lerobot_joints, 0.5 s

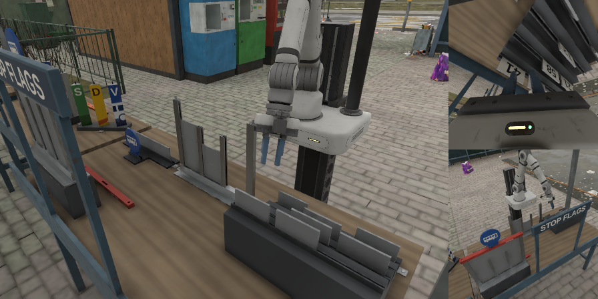R joints -18 18 125 0 13 -27, 534 156 1012, 38 12 -92, -68 71 -18, 28. Torso joints 553. Base. Camera 1111 521 1415, -64 -60 -48, -67 74 -3
{"j1.pos": -18.3, "j2.pos": 18.1, "j3.pos": 125.4, "j4.pos": -0.2, "j5.pos": 13.1, "j6.pos": -27.1, "grip.pos": 25, "t1.pos": 553.3, "forward.pos": 0.0, "left.pos": 0.0, "turn_left.pos": 0.0}

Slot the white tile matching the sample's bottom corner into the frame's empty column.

{"j1.pos": -28.5, "j2.pos": 35.8, "j3.pos": 101.0, "j4.pos": -0.1, "j5.pos": 39.0, "j6.pos": -54.1, "grip.pos": 25, "t1.pos": 553.3, "forward.pos": 0.1, "left.pos": 0.1, "turn_left.pos": 0.0}
